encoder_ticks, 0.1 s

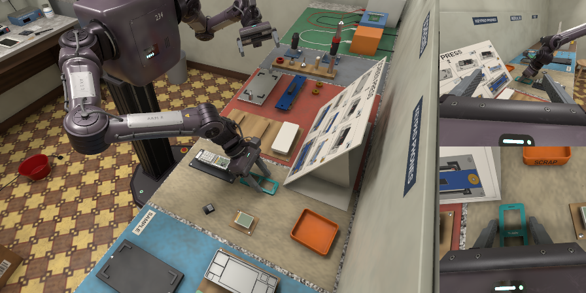R joints 77 39 -94 94 -45 -38 -57, 630 -122 22, 64 7 -77, 12 -99 0, 59. L joints -26 41 40 138 -50 18 -129, 427 196 267, 63 -78 -7, -77 -61 -18, 110. Torso joints 659. Base. Camera 844 -577 712, -43 53 -73, 81 58 -6
2928,2494,977,3120,1533,1621,1403,59,1757,2509,2498,3623,1477,2256,580,110,659,0,0,2048

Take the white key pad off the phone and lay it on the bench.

2938,2520,991,3176,1492,1606,1438,59,1756,2508,2498,3624,1476,2256,580,110,659,0,0,2048
